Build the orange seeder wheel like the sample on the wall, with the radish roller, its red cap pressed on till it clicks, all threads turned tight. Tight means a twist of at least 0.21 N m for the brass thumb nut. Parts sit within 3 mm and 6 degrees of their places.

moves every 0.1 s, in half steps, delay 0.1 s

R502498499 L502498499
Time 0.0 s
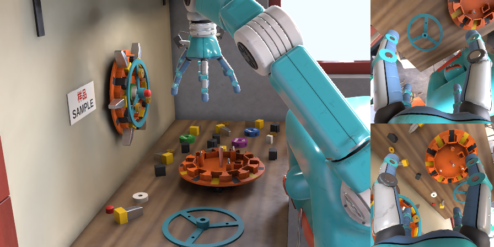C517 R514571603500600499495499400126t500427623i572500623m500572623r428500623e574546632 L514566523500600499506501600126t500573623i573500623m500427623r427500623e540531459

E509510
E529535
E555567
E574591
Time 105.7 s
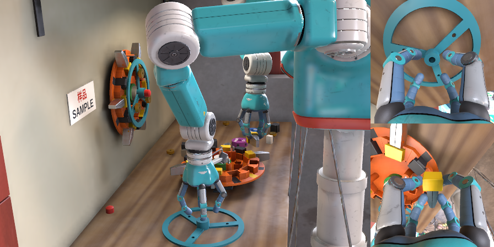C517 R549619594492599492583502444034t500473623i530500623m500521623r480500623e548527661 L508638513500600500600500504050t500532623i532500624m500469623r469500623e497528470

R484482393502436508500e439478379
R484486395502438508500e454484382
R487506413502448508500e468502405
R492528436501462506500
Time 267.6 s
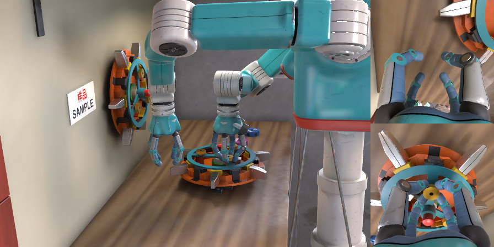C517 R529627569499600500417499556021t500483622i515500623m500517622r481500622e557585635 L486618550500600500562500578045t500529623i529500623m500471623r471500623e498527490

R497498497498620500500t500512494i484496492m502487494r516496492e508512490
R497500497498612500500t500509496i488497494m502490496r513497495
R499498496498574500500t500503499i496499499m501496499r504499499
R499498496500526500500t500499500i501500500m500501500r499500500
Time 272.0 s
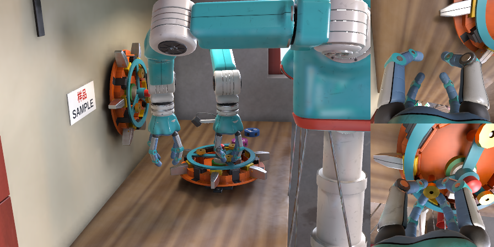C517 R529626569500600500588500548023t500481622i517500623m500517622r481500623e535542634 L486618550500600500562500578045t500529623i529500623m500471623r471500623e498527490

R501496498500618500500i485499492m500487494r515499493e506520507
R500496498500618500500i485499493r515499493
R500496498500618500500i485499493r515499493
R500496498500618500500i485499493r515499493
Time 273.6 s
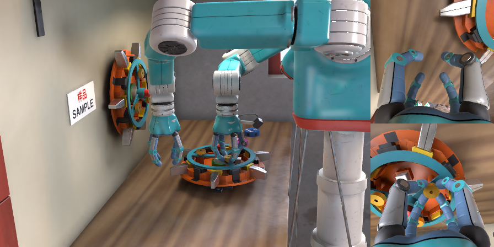C517 R529626569501600500403501476022t500481622i517500623m500517622r482500622e547570639 L486618550500600500562500578045t500529623i529500623m500471623r471500623e498527490

R501494498500618500500i485498493r515498493
R501494498498618500500i486498493r515498493
R501494498498618500500i486498493r515498493
R501494496500618500500i486497493r515497493
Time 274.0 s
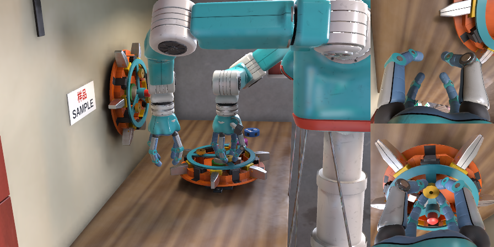C517 R529626569500600500420500560022t500481622i517500622m500517622r481500623e552578637 L486618550500600500562500578045t500529623i529500623m500471623r471500623e498527490

R501494496500610500500t500508497i489498495m500491496r512498495e528536481
R501494496498572500500t500503499i496499499m500497499r504499499
R501494496499524502500t500499500i501500500m500501500r499500500
R501494496500464502500t500498500i502500500m500502500r498500500
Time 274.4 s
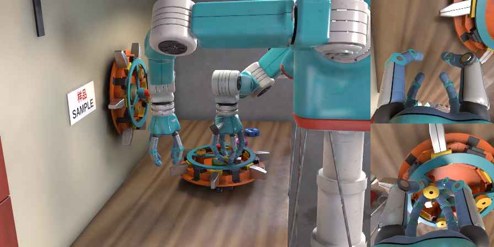C517 R529626570500600500472500596024t500481623i517500623m500518623r480500623e558586634 L486618550500600500562500578045t500529623i529500623m500471623r471500623e498527490

R503496495500414502500t500497499i503500499
R501498498500392500500t500498500i502500500m500501499
R502498501502388500500r500500499
R502496501500388500500t500501500
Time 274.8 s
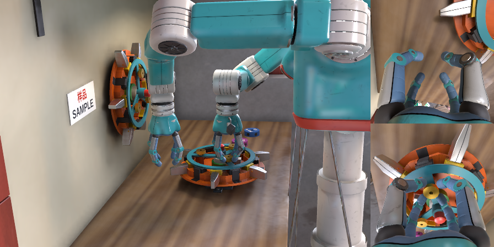C517 R529626569500600500422500563029t500478622i520500622m500520622r477500623e554581636 L486618550500600500562500578045t500529623i529500623m500471623r471500623e498527491

R502498501500388500500t500501500
R502498500500388502500t500500501i502500500m500502501
R502498500500388502500t500499500i503500500r499500500e473454507
R502498501500388500500m500502501
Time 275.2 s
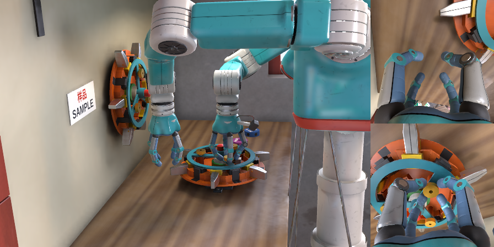C517 R529626569500600500401500484029t500478623i521500623m500521622r478500623e548572638 L486618550500600500562500578045t500529623i529500623m500471623r471500623e498527490

R502498501500390500500t500499500m500502500
R502498500500390500500
R502496500500388502500m500501500
R502496500500388502500
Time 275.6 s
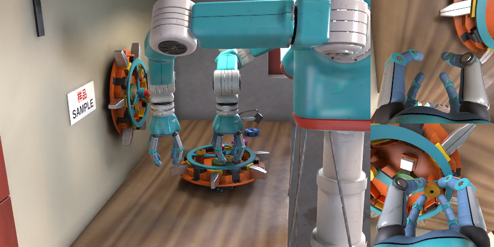C517 R529626569500600500445500417032t500477623i523500623m500523623r477500623e544563639 L486618550500600500562500578045t500529623i529500623m500471623r471500623e498527491

R502498500500388500500
R502498500500388500500
R502498501500388502500
R502498501500388502500
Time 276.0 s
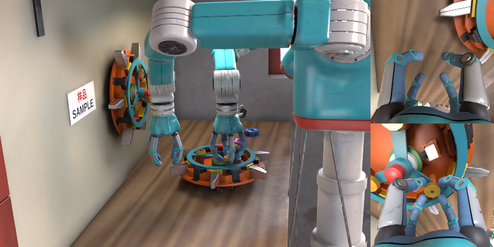C517 R529626569500600500525500403032t500477623i523500623m500523623r477500623e540556638 L486618550500600500562500578045t500529623i529500623m500471623r471500623e498527491

R502498500500390500500
R502496500500390500500
R502496500500388502500
R502498500500388502500
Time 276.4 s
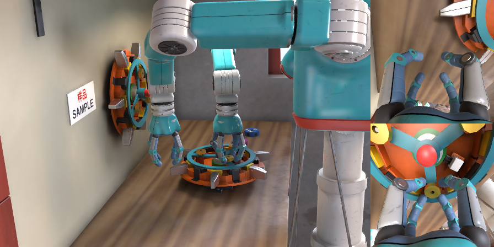C517 R529626569500600500588500452032t500477623i523500623m500523623r477500623e537549637 L486618550500600500562500578045t500529623i529500623m500471623r471500623e498527491

R502498500500388500500
R502498500500388500500
R502496500500388500500
R502498501500388502500
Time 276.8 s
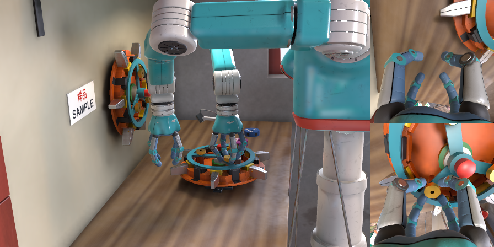C517 R529626569500600500594500533032t500477623i523500623m500523623r477500623e535543635 L486618550500600500562500578045t500529623i529500623m500471623r471500623e498527491

R502498501499390502500t500504500i497500500m500497500r503500500
R502496500500390500500t500505500i496500500m500496500r504500500
R502496500500396500500t500505500m500496500
R502498500500430500500t500499500i496500500m500496500r504500500
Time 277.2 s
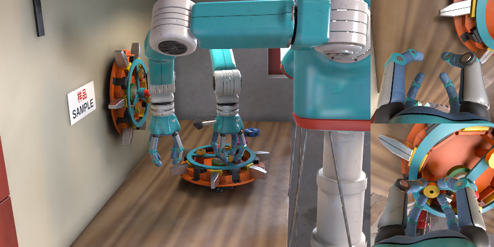C517 R529625569500600500540500592027t500480623i520500623m500520623r480500623e534538632 L486618550500600500562500578045t500529623i529500623m500471623r471500623e498527491

R502498501500468500500i496500500m500496500r504500500
Ri498500500m500495500r504500500
Ri501500500m500495500r499500500
Rt500503499i497500499m500497499r503500499
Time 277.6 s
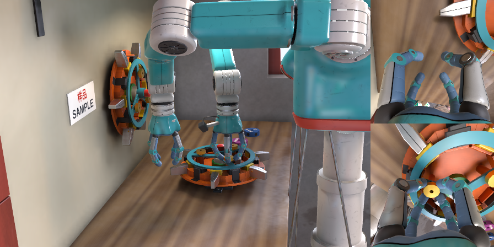C517 R529626569500600500518500598025t500478623i519500623m500517624r481500623e533536631 L486618550500600500562500578045t500529623i529500623m500471623r471500623e498527491

Rt500508497i490500496m500491495r510500496
Rt500511495i484500492m500486491r516500492
R501498498500504500500t500511495i483500492m500484491r517500492
R501498498500544500500r516500492
R501496498500590500500
R501496498500612500500
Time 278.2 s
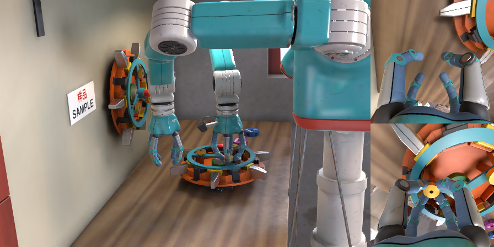C517 R529626569500600500531500595021t500481622i517500623m500516622r483500623e534537632 L486618550500600500562500578045t500529623i529500623m500471623r471500623e498527490

R501496498500618500500
R500496498500618500500e506522509
R500496498500618500500
R500496498500620500500
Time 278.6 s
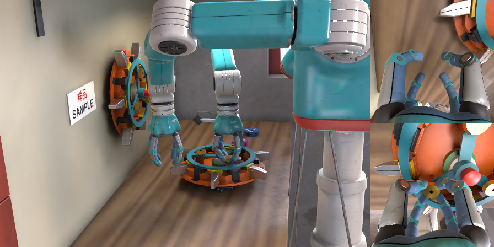C517 R529626569500600500592500540021t500481622i517500623m500516622r483500623e535543634 L486618550500600500562500578045t500529623i529500623m500471623r471500623e498527490

R500496500500620500500
R498496500500618500500
R498496500500618500500
R500496500500618500500e510526506
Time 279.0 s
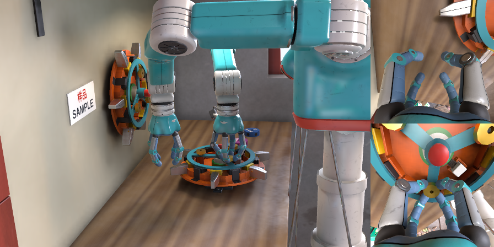C517 R529626569500600500589500455021t500481622i517500623m500516623r483500623e537549637 L486618550500600500562500578045t500529623i529500623m500471623r471500623e498527490

R500496500502618500500
R500496500501618498500
R500496500500620500500
R500496500500620500500i484501492m500485493r516501492
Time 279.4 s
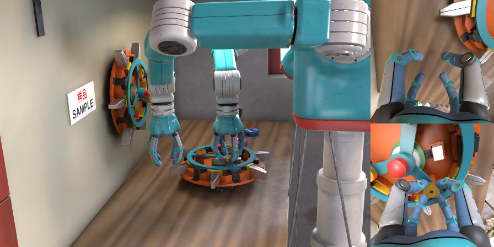C517 R529626569501600500522500402021t500481622i517500623m500516623r483500623e540555638 L486618550500600500562500578045t500529623i529500623m500471623r471500623e498527490

R500496500500618500500i484501492r516501492
R502496500500618500500i484501492r516501492
R502496500500618500500i484501491m500485492r516501491e517532502
R502496500498618500500i484501491r516501491
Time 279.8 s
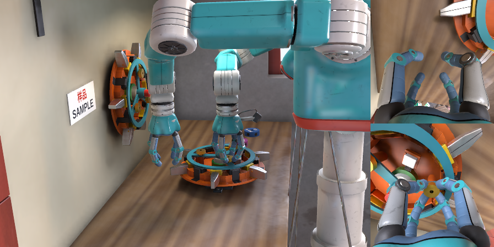C517 R529626569500600500439500421021t500481622i517500623m500516623r483500623e544564639 L486618550500600500562500578045t500529623i529500623m500471623r471500623e498527490

R502496500498618500500i484501491r516501491
R501496498500618498500i484502492r516502492
R501496498500618498500i484502492r516502492
R503494497500618500500i484502492r516502492e524540490
